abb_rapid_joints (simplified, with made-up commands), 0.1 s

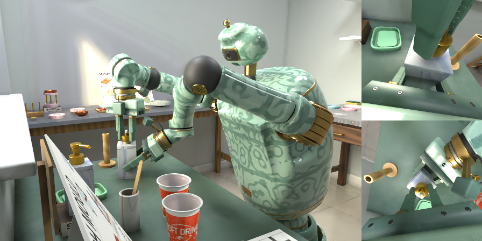R joints 127 18 -89 84 -116 121 -21, 572 -59 932, 0 0 -100, -73 68 -1, 32. L joints 138 -4 -122 114 -161 86 -78, 573 -60 841, 83 -15 -54, -18 -98 0, 58. Torso joints 128. Base. Camera 712 852 1171, -32 -92 -20, -94 33 0
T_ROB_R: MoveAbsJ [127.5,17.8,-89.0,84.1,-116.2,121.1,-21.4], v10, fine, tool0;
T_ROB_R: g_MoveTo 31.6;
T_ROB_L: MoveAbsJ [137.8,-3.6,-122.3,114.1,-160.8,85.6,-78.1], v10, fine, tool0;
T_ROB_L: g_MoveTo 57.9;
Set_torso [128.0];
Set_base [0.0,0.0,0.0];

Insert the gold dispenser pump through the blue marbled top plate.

T_ROB_R: MoveAbsJ [125.1,17.7,-85.7,84.5,-121.3,125.1,4.6], v150, fine, tool0;
T_ROB_R: g_MoveTo 21.8;
T_ROB_L: MoveAbsJ [138.2,-3.7,-122.2,114.3,-160.8,85.9,-78.1], v30, fine, tool0;
T_ROB_L: g_MoveTo 47.4;
Set_torso [126.4];
Set_base [0.2,-0.1,0.0];
